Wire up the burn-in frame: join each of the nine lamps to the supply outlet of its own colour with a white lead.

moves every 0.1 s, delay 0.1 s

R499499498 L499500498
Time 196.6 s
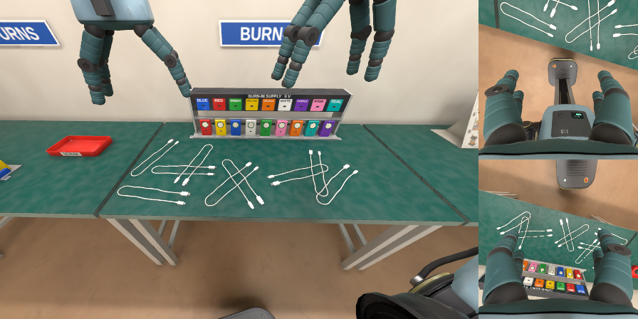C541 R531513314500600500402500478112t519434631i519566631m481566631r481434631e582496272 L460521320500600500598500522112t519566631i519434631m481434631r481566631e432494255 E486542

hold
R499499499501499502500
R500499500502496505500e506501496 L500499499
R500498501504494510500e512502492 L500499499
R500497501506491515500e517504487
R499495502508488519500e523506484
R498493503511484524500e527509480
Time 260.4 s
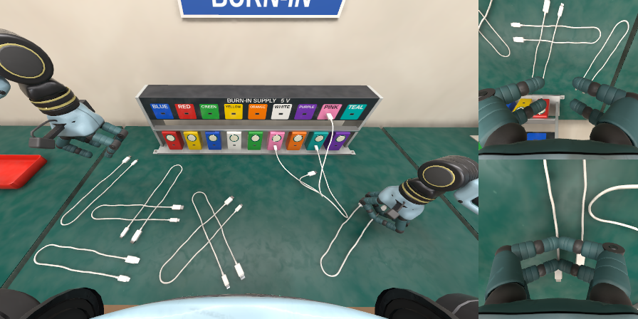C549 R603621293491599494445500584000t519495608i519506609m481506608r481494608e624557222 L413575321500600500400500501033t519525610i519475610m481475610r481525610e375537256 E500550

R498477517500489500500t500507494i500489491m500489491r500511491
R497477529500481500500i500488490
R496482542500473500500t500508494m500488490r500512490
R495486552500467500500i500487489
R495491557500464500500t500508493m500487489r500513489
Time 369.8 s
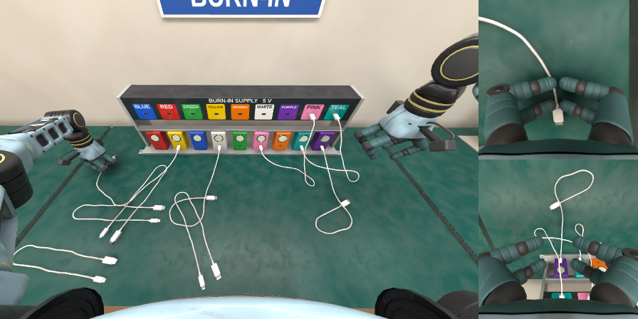C549 R587575317500600500400500501034t519475610i519525610m481525609r481475609e623541252 L362630349496599490406500535000t519507609i519492609m481491609r481509609e392555285 E500550

Li500504500m500504500r500495500
Lt500498499i500502499m500502499r500498499
L500499498t500497497i500505496m500505497r500496497
Li500505496r500496497
L500496498t500497498i500505497e501496503
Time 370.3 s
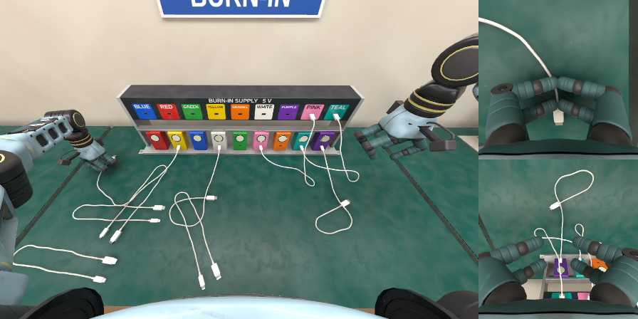C549 R587575317500600500400500501034t519475610i519525610m481525609r481475609e623541252 L362630349496599490406500535000t519505609i519493609m481493609r481506609e392555285 E500550

L501492499
L501486499r500497498
L501481499t500497498i500505497m500504498r500496498
L500478498t500496497i500506496m500504497r500496497
L500480498m500505497r500495497
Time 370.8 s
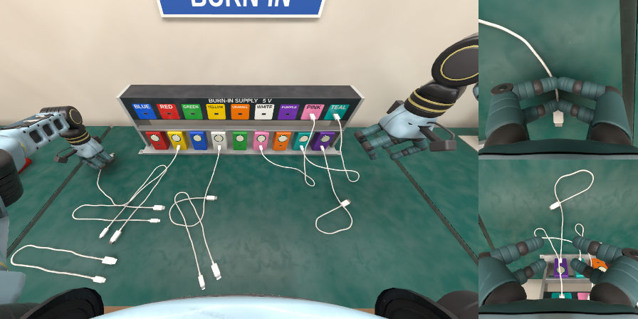C549 R587575317500600500400500501034t519475610i519525610m481525609r481475609e623541252 L362626349496599490406499535000t519505609i519493609m481494608r481505608e391552285 E500550

L501486499i500507495m500505496r500494496
L500492499t500495497m500506496
Lt500495496i500508494m500507495r500493495
hold
Lt500494496i500509493m500508494r500492494
Lr500491493
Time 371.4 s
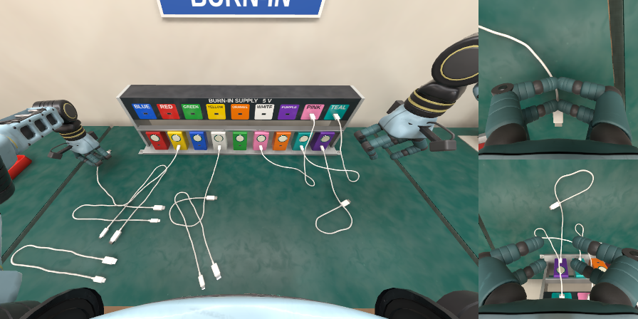C549 R587575317500600500400500501034t519475610i519525610m481525609r481475609e623541252 L362621349496599490406500535000t519504609i519494609m481494608r481505608e390550284 E500550

L501497498t500494495i500510492m500509493
L502489498t500493495i500511492m500510492r500490492
L504479496499500500500i500511492
L514472490499499500500t500493494i500512491m500511491r500489491
L526469483499498500500t500492494i500512490
L542470478499497500500i500513490m500512490r500488490e478477468
